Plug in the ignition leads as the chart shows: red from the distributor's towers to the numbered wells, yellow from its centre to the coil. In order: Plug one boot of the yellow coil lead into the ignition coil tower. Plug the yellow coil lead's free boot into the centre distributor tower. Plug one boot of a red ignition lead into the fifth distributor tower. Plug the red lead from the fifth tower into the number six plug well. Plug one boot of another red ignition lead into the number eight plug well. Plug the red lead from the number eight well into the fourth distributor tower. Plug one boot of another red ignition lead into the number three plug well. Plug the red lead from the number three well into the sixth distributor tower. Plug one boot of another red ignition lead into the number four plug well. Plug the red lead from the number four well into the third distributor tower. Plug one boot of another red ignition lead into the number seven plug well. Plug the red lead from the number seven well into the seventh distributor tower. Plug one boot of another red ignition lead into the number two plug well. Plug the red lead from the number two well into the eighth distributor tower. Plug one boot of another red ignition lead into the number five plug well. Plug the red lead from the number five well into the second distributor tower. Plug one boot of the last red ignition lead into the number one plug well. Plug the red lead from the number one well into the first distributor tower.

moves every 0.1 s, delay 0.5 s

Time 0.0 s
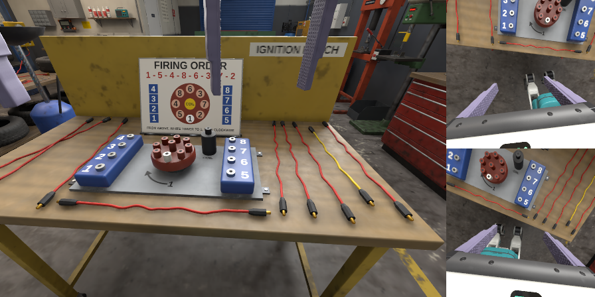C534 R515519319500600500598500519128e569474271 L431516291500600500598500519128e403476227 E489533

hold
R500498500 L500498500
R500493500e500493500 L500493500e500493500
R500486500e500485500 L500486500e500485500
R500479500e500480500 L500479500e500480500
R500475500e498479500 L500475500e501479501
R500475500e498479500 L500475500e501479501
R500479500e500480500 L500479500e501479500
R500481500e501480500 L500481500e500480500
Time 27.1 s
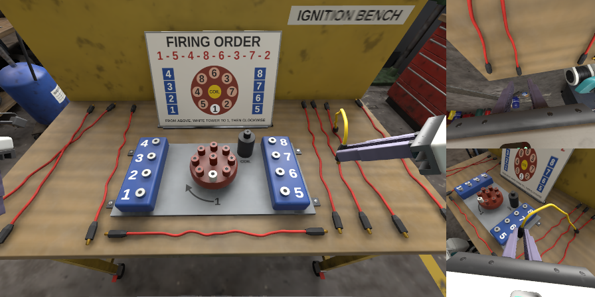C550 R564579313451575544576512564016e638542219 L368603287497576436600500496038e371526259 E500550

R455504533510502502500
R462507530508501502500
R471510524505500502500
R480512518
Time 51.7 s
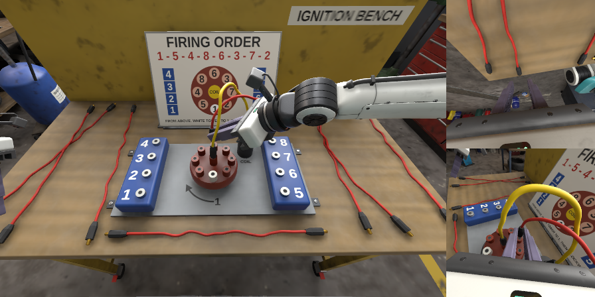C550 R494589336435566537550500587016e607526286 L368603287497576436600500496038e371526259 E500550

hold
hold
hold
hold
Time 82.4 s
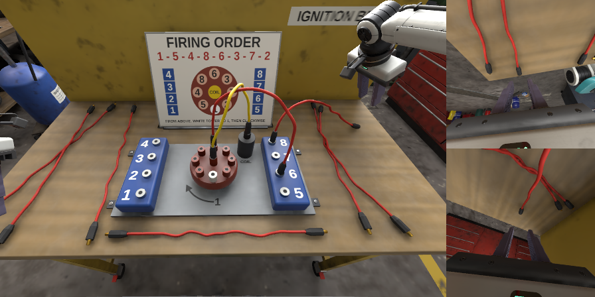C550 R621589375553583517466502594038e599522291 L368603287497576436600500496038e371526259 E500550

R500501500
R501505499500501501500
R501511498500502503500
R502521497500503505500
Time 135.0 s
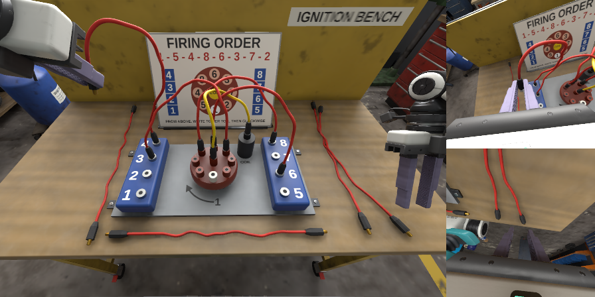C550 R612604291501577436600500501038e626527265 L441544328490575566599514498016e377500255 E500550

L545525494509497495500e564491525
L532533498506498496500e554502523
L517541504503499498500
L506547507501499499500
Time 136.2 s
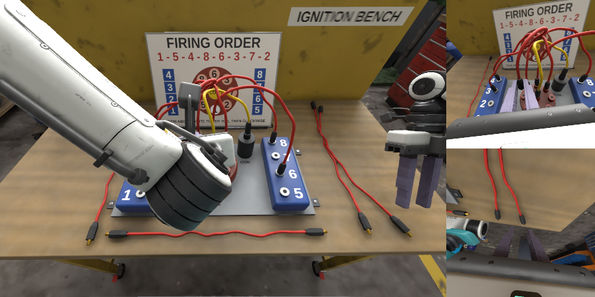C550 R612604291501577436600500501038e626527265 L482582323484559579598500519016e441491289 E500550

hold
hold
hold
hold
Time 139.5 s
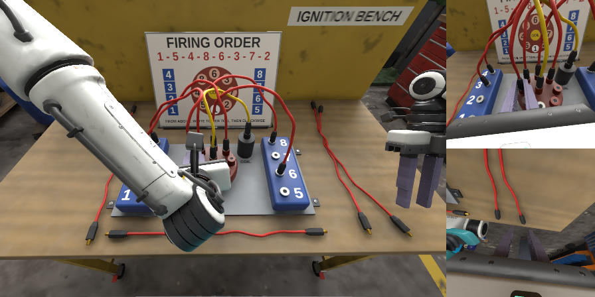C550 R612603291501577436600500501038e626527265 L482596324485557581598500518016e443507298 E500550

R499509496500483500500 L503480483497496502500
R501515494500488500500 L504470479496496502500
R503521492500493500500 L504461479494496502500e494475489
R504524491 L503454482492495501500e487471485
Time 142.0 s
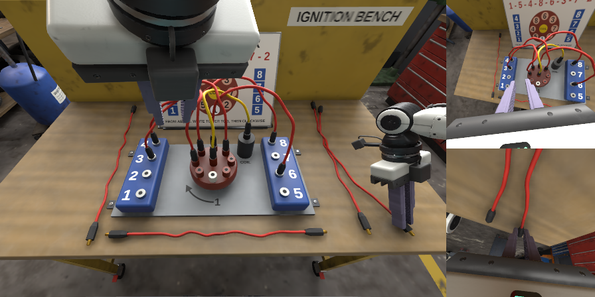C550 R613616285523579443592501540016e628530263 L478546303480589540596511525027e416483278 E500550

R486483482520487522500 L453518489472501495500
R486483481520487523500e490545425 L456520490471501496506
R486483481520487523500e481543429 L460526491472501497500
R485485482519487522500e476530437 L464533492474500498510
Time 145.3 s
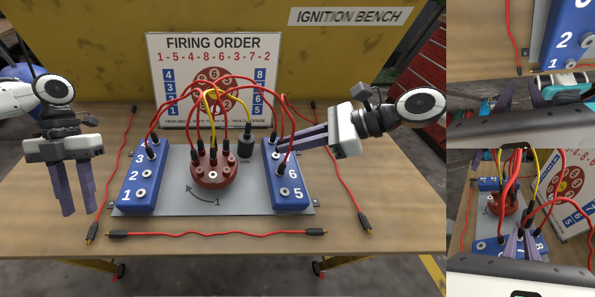C550 R540595331430567525534500594016e631527257 L419603288506577436599500510038e376534269 E500550

hold
hold
hold
hold
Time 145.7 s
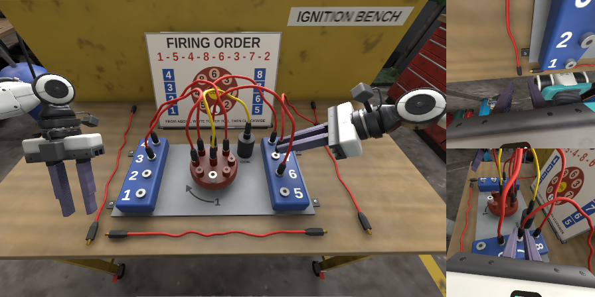C550 R540595331430566525534500594016e631527256 L419603288506577436599500510038e376534269 E500550

R500501500
R501502501
R501504501500500501500
R501505500
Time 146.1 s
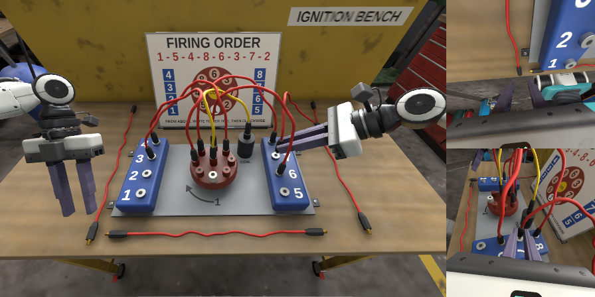C550 R540595331430566525534500594016e631527257 L419603288506577436599500510038e376534269 E500550

R500505500
R500505500
R500506500
R500506500
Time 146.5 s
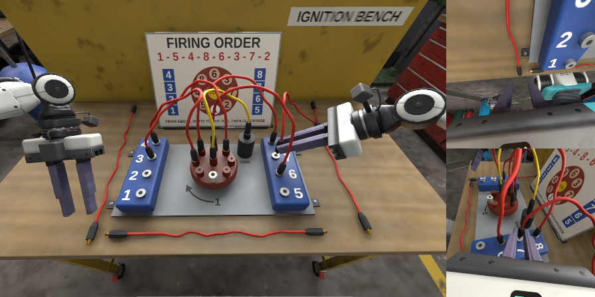C550 R540595331429566525534500594016e631527257 L419603288506577436599500510038e376534269 E500550

R500506500
R501507500
R501508499
R502509499
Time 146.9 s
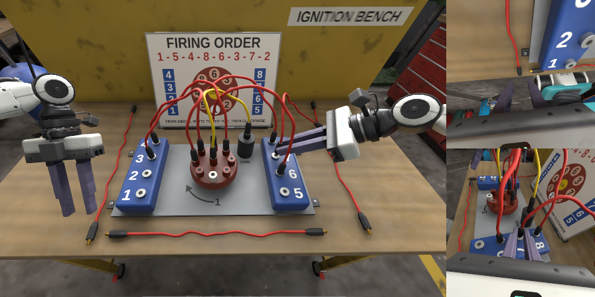C550 R540598331429566525534500594016e631529257 L419603288506577436599500510038e376534269 E500550

R502510499
R502512499
R502514499
R502515499499500498500
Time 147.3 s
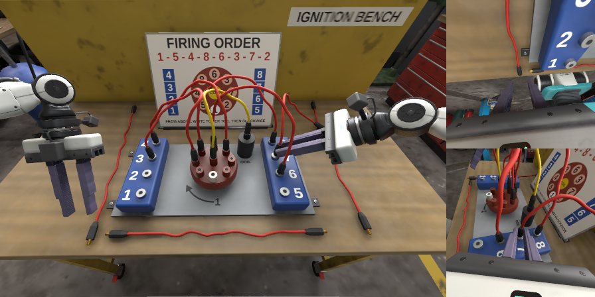C550 R540600331428565526534500594016e631530258 L419604288506577436599500510038e376534269 E500550

R503514499
R503517499
R503519499
R501501501499500498500
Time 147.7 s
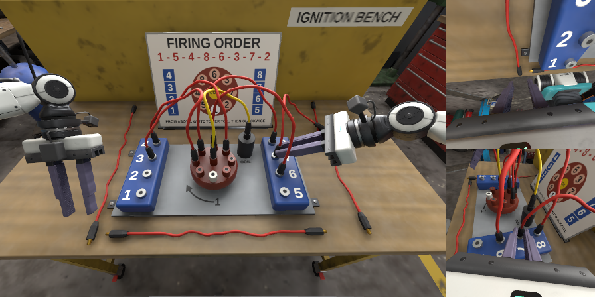C550 R540601331428564526534499594016e631531257 L419604288507577436599500510038e376534269 E500550

hold
hold
hold
hold
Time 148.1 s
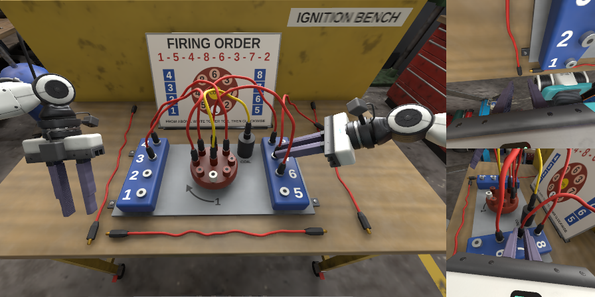C550 R540601332427563527534499594016e631532258 L419604288507577437599500510038e376534270 E500550

hold
R502502500499501498510
hold
hold
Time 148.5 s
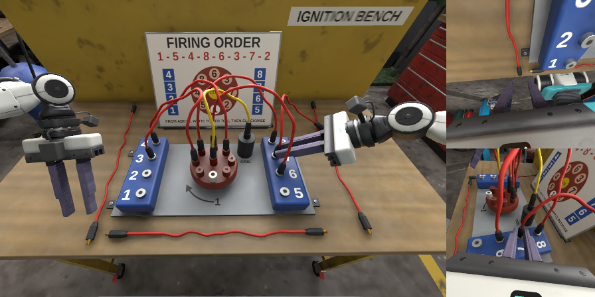C550 R540601331428564526533499594016e631531257 L419603288506577436599500510038e376534269 E500550

hold
hold
hold
R502497498
R506494497
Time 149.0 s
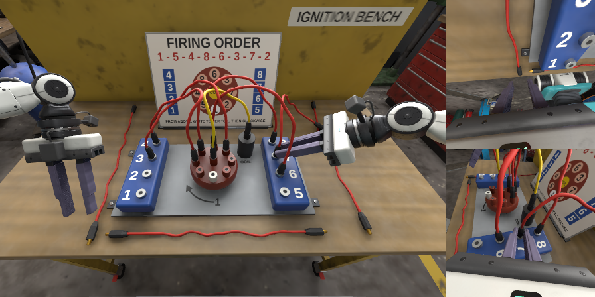C550 R540601331429565526534500594016e631531257 L419603288507577436599500510038e376534269 E500550

R514489498500500499500
R523483500499500497500
R533481506498500492500
R541482513497500486500e499484499
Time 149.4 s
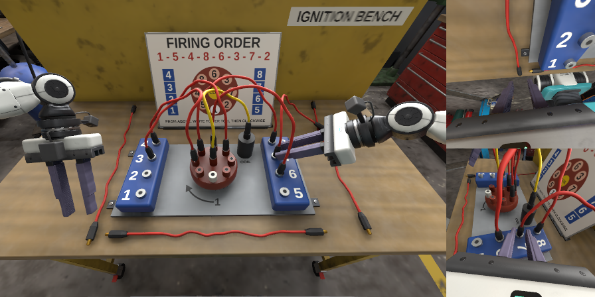C550 R541601331429566526534500594026e631531257 L419603288506577436599500510038e376534269 E500550

R547484523496501481500e493478511
R550486531496502477500e486475523
R553488536495502474500e479473532
R555488538494502472500e473472536
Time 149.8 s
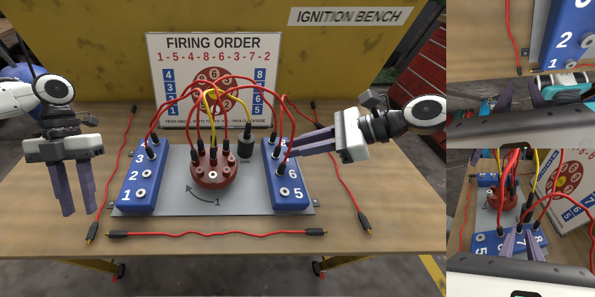C550 R547597330431567526534499594026e633530252 L419603288507577436599500510038e376534269 E500550

R551490539494502471504
R543494540495502470500e460484545
R530501540495503470509
R514508540495503470500
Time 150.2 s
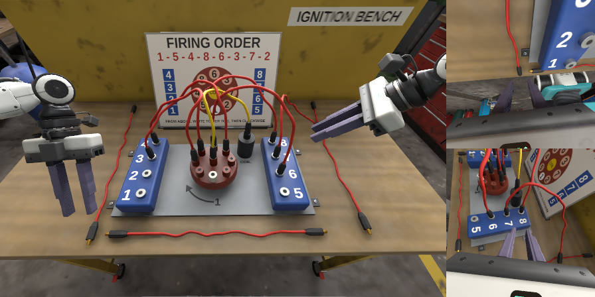C550 R566589339451584523535495594026e630522256 L419603288506577436599500510038e376534269 E500550

R501515537495502472500
R494522532496501476500e437524540
R494527523498501483500e452531528
R496530513499500490500
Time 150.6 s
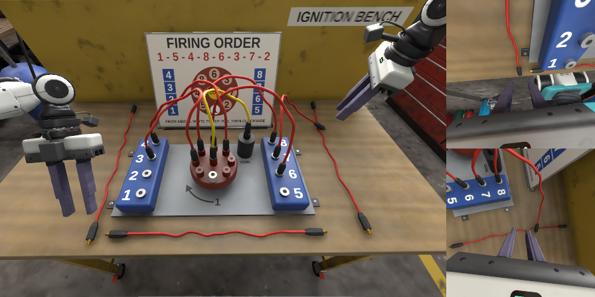C550 R590585357495599514534488593035e611512279 L419604288506577436599500510038e376534269 E500550

R499525507500500494503
R500517503
R500510501
hold
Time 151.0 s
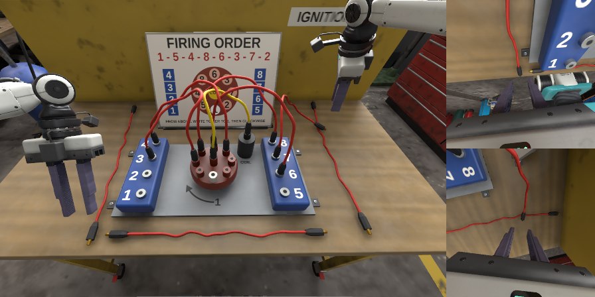C550 R591592372531595506532484593035e586520296 L419604288506577436599500510038e376534269 E500550

hold
hold
hold
hold
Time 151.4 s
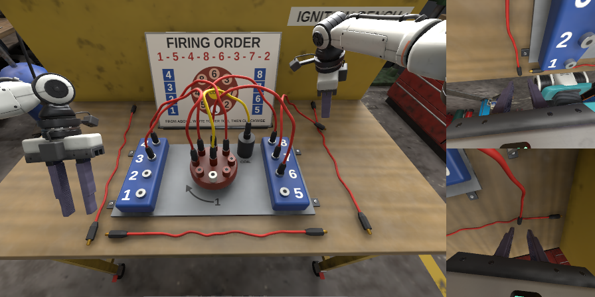C550 R590601374538592505531482593037e581526299 L419603288506577436599500510038e376534269 E500550

R501504500
R502510501
R503518501
R503523502501500501500
R503526502
R504525502501501501500
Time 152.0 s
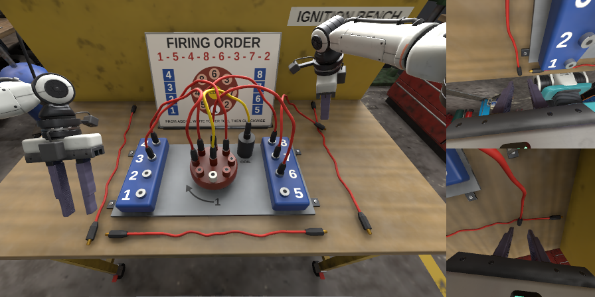C550 R590602374538592506531482593038e581526299 L419603288506577436599500510038e376534269 E500550

R502519501
R502512501
R501506501
hold
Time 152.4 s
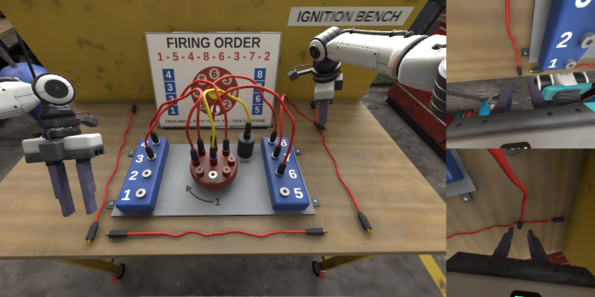C550 R592610375537593506531481593038e581532299 L419603288506577436599500510038e376534269 E500550

R500500500
R500500500500500500461
hold
hold
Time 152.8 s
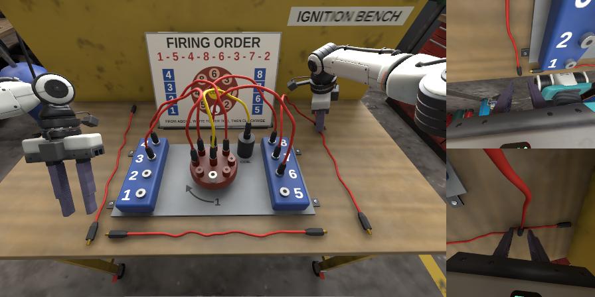C550 R593617375537593506532481593038e580535299 L419603288506577436599500510038e376534269 E500550

hold
hold
hold
hold
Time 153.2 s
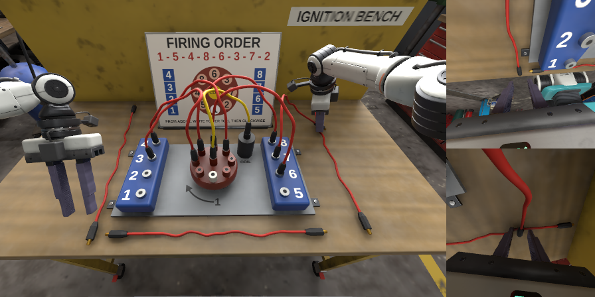C550 R593618376537593506532481593038e580536299 L419603288506577436599500510038e376534269 E500550

hold
hold
hold
R500495499
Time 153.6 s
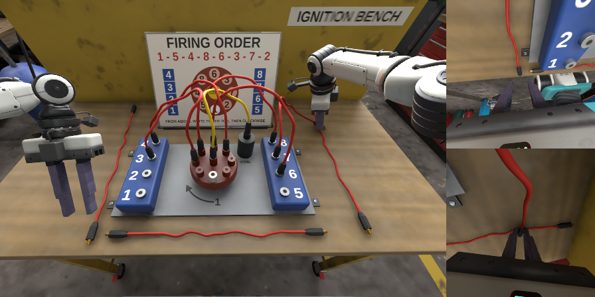C550 R593618376537593506532481593016e580536299 L419603288506577436599500510038e376534269 E500550

R499489499
R496478496502502502500e513478496
R492470490504505503500
R487463482506509505500
R480460474508512507500
R476457468510515508500e533460475
R473456465511516509500
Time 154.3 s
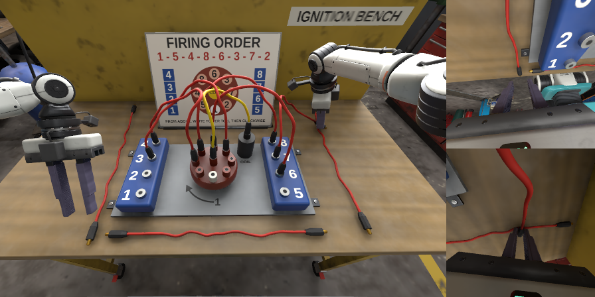C550 R593615375537593507532481593016e581534299 L419603288506577436599500510038e376534269 E500550

R472457464511517509500
R473457464511517509500
R473458463511517510500
R473458462511518510500e516478473
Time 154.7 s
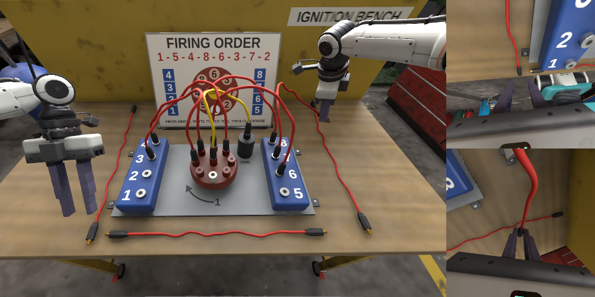C550 R587601368532594512544474586016e594519293 L419604288507577436599500510038e376534269 E500550

R474459462512518510500e512479474
R475460461512518510500e510481475
R476461461513519510500e507482476
R476461461513519510500e502481478
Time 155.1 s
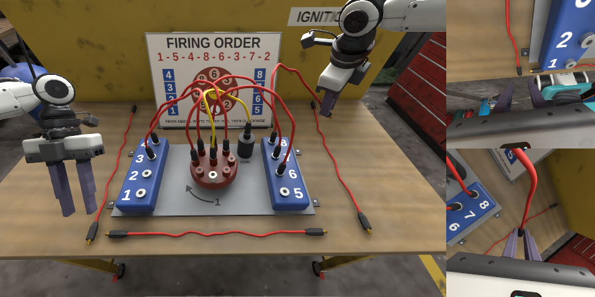C550 R574579351523594525569466564016e609503277 L419604288507577436599500511038e376534269 E500550

R475462460512519510500e497479480
R474464461512519510500e491475483
R469471466509518509500e480471491
R463480473506516508500e467469499
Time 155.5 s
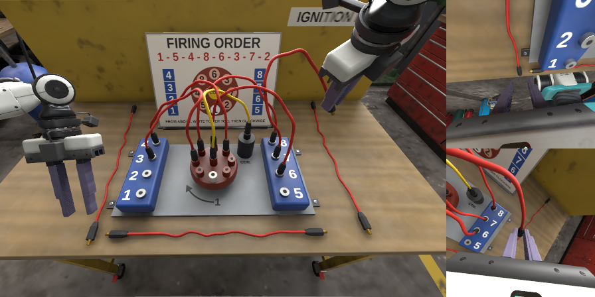C550 R562562334517591538588468536016e613495265 L419604288507577436599500511038e376534269 E500550

R454492481503515506500e454470509
R447501488500514505500e443474516
R442508493500512505500e437480518
R440511495501511505500e435485515
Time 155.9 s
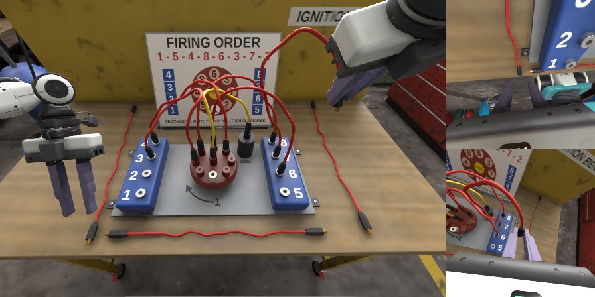C550 R551546317517584551597478504016e609484258 L419603288506577436599500510038e376534269 E500550

R442513494503509504500
R447514495506508504500e442499512
R459518499509506504500e455509517
R472522503511502503500e468515519
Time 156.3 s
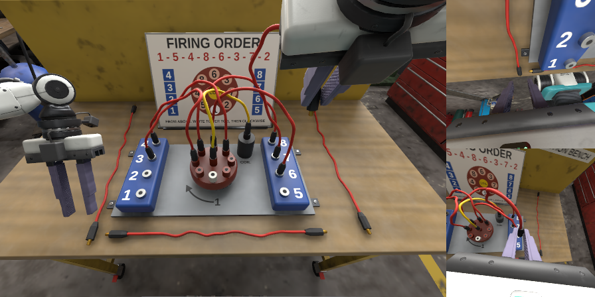C550 R534543310522584550597485483016e592474262 L419604288506577436599500510038e376534269 E500550

R486528509511499502500e478513515
R498533513509498501500
R504539517506498501500
R506542519504499501500
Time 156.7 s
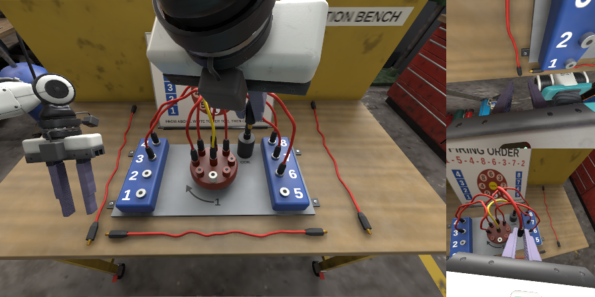C550 R510548308526582551594491467016e564470268 L419604288506577436599500510038e376534269 E500550

R507543521
R507543520e491519516
R506538516e491518513
R504530512500499500500e493516511
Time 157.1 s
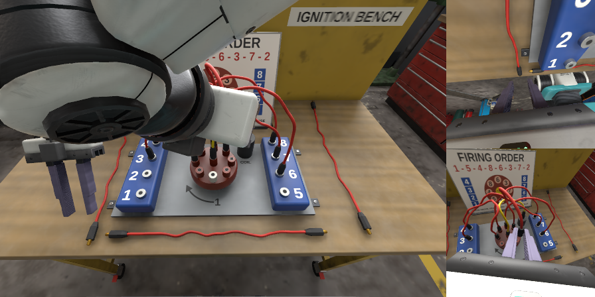C550 R503562312524574563594499465016e552477276 L419604288506577436599500510038e376534269 E500550

R502520507e495511508
R501512503
R501505501
hold
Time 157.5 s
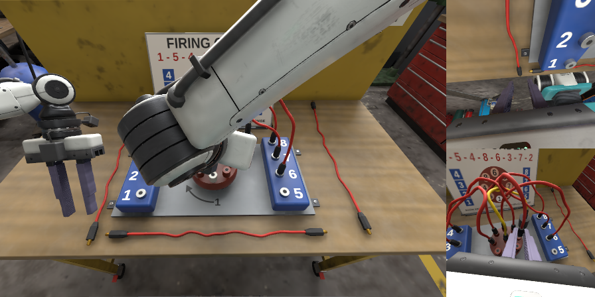C550 R506579320524572565594500465016e548484282 L419604288506577436599500510038e376534269 E500550

hold
hold
R499500500
R499502500
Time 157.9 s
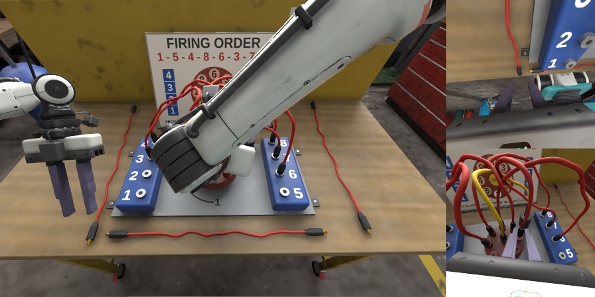C550 R507589323523572565594500466016e546489285 L419604288506577436599500510038e376534269 E500550

R500504500501500499500
R500505500
R499505500
R500505500e501507505
R500506500e504509507
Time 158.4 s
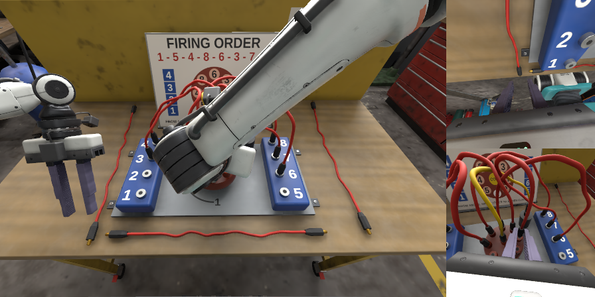C550 R507589323523572565594500466016e546489285 L419604288506577436599500510038e376534269 E500550

R500506499e504510507
R500506499e502508506
R499507499
R499508499
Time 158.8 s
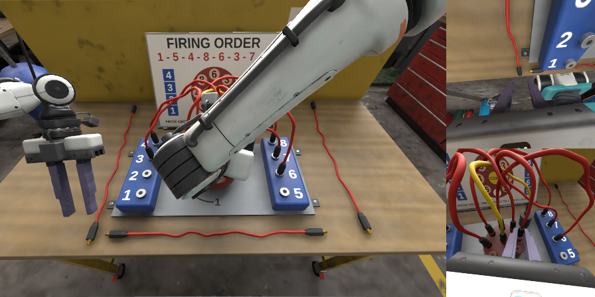C550 R507591323524571566594500466016e544490286 L419604288506577436599500510038e376534269 E500550

R499508499
R499510498
R499512498e502509506
R499513498e505513509
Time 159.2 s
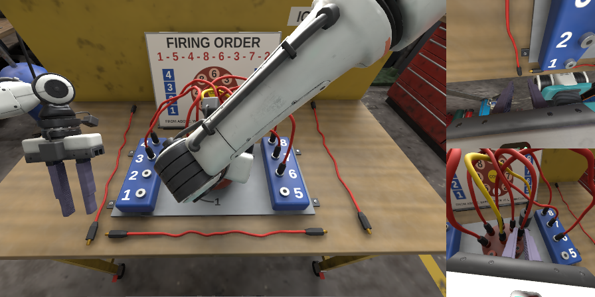C550 R507593324524571566594500466016e545494289 L419603288506577436599500510038e376534269 E500550

R499512498e506514509
R499515498e504513508
R500501501500500500500e499498499
hold
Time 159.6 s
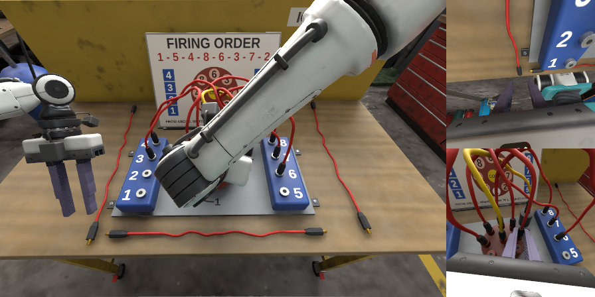C550 R507595324525570567594500466016e543496290 L419604288506577436599500510038e376534269 E500550

hold
hold
hold
hold
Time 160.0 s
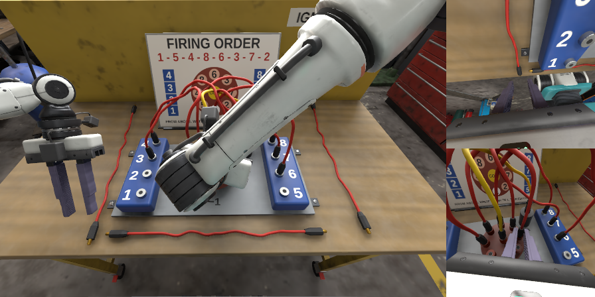C550 R507595324525569568594500466016e544499292 L419604288506577437599500510038e376534270 E500550

R500501501500500500510 L500505499
R500500500 L500510496
R499499499 L500517493
R498496496 L501523491
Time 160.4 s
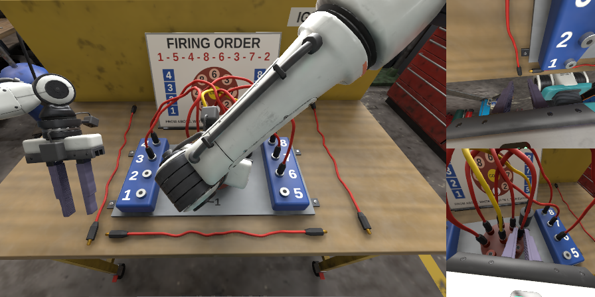C550 R507595323525569568594500466016e544498291 L419604288506577436599500510038e376534269 E500550

R496489489 L501526490
R495483484 L501525490
R492475479 L500519493
R491468475499500500500 L500513496500500500462
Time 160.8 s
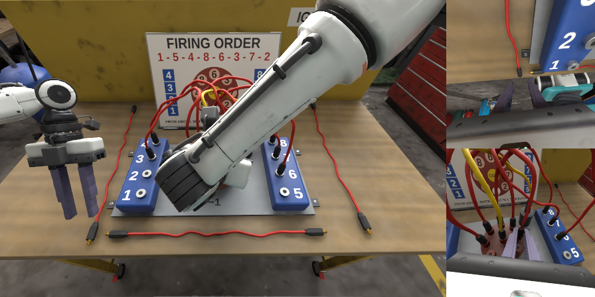C550 R507595323525569568594500466016e544498291 L419607287506577436599500510038e376535269 E500550

R491461476497501500500e504478486 L500506498
R493458479496502500500
R495463484496502500500 L500500500
R497472490496501499500
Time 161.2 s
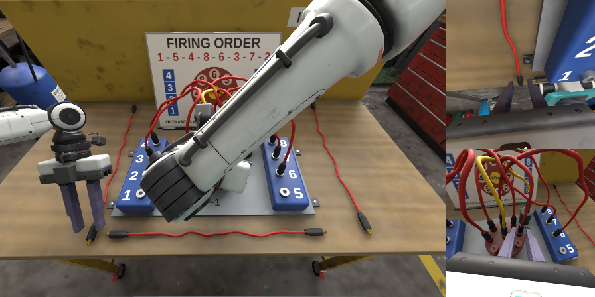C550 R504588317525569568594500466026e543494288 L420618282506577436599500510038e376539268 E500550

R498485496
hold
R500500500
hold
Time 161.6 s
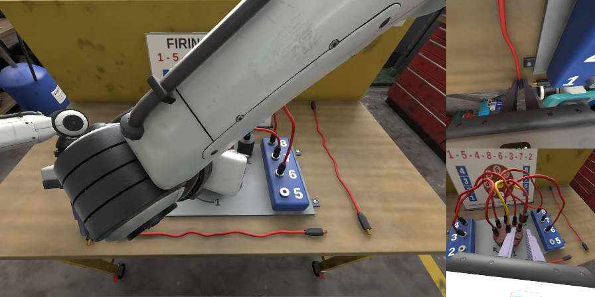C550 R501573308525572565594499465026e546487284 L420620282506577436599500510016e376540268 E500550

R500499500500501500500 L500499500
R499490498497502500500 L500495500
R499479496494503501500 L500490500501501499500
R500469494490504501500 L502485502504503497500
R501463493487505500500 L504480505507506494500
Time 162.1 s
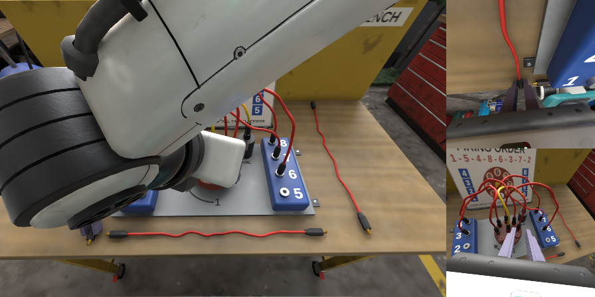C550 R501567306526574562593497464026e548484282 L420620282506577436599500510016e376540268 E500550

R505466492486503501500 L507479508512511491500
R513473493486501502500e525492494 L509480511516515488500
R526485493488498503500e538490491 L511482513519517485500
R536495493490495505500e552499495 L512484513521518484500
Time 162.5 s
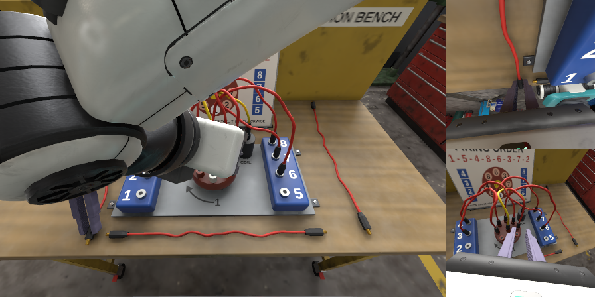C550 R500561305528578557592496461026e552483281 L420617282507577437600499509016e374538266 E500550

R545504493491493506500e564512499 L512485513522518483500
R552510493490493506500e571522498 L511484513522519483500
R556514492487493506500e572530493 L510485513522519484500
R557516492484494506500 L510485512522519484500
